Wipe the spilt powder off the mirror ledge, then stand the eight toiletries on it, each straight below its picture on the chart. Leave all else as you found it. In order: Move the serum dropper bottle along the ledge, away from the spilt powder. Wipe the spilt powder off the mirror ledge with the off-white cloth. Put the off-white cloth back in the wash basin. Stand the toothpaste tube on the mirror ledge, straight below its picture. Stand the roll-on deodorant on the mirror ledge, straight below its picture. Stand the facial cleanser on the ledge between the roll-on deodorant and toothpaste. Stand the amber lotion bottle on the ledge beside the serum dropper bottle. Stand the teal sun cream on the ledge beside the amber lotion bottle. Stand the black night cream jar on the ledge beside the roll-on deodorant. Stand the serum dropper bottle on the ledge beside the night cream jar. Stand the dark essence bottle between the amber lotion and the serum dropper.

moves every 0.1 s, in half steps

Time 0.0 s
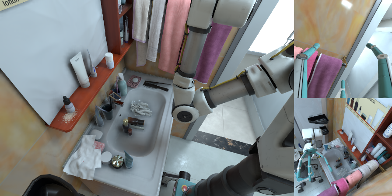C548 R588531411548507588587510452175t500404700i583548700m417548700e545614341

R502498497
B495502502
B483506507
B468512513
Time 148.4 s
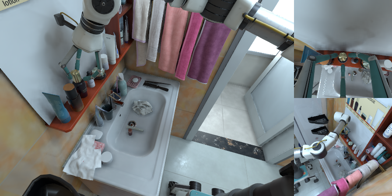C548 R443589355455589508559522578041t500473700i523514700m477513700e559532381

R525454493
R533438492
R539436491t500498500i502501500m498501500
R547454487500500503500t500493500i507503500m493504500
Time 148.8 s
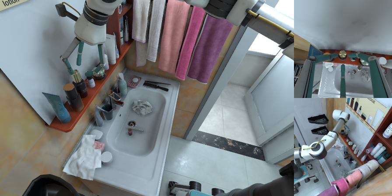C548 R447582354455589508559522578042t500472700i524514700m476514700e561529383

R557478483501500506500t500487500i511506500m489506500
R582506476502500511500t500489500i510506500m490506500
R602526469501500516500
R615536465501498518500
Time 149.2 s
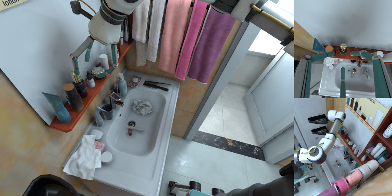C548 R457581351451586509558525578069t500459700i535521700m465520700e569528390

R612536466501498516500e577516564
R594530470499498512500e563512549
R571522475500500507500e545508533
R543514482e526506519
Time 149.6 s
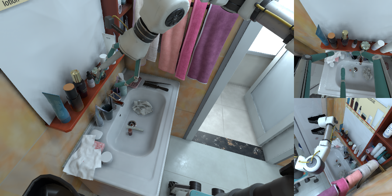C548 R472585347443582509555529578070t500459700i536521700m464521700e580530399

R524508488e513506509
Re508502506
hold
hold
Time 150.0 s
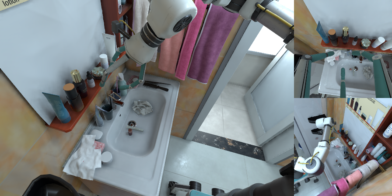C548 R475587346443582509555529578070t500459700i536521700m464521700e581530399

hold
hold
hold
hold
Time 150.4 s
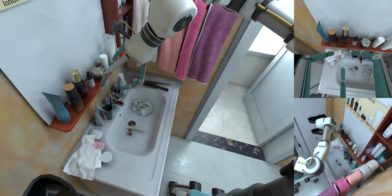C548 R475587346443582509555529578070t500459700i536521700m464521700e581530399

hold
hold
hold
hold
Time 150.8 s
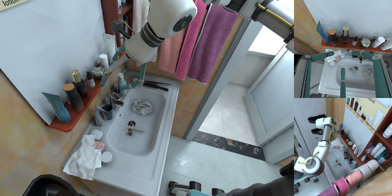C548 R475587346443582509555529578070t500459700i536521700m464521700e581530399

done
